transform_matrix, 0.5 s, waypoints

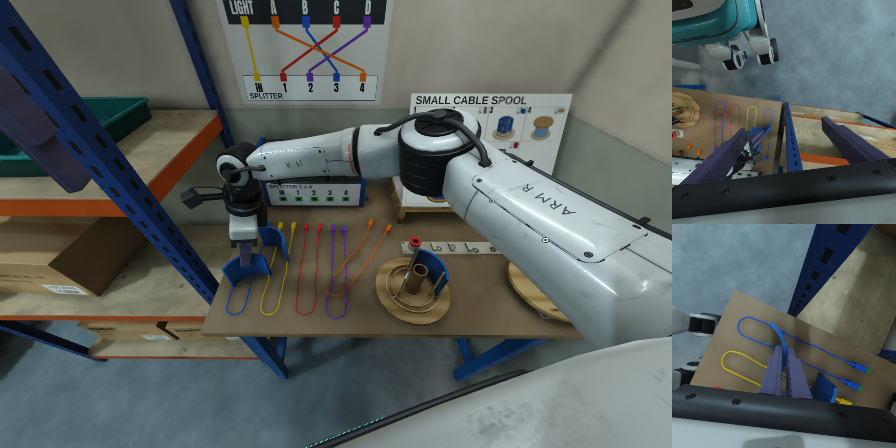R 515 101 65, 0 24 -97, 100 0 0, 8. L 380 230 404, 0 0 -100, 0 100 0, 128. Base. Camera 147 -22 519, 67 -19 -72, -28 -96 0
right matrix: -0.003 1.000 0.000 0.515 0.970 0.003 0.243 0.101 0.243 0.001 -0.970 0.065; gripper: 0.008
left matrix: -1.000 0.000 0.000 0.380 0.000 1.000 0.000 0.230 0.000 0.000 -1.000 0.404; gripper: 0.128
base: 0.000 0.000 0.000

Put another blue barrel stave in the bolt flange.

right matrix: -0.036 0.999 -0.008 0.511 0.970 0.037 0.241 0.087 0.241 0.001 -0.971 0.097; gripper: 0.000
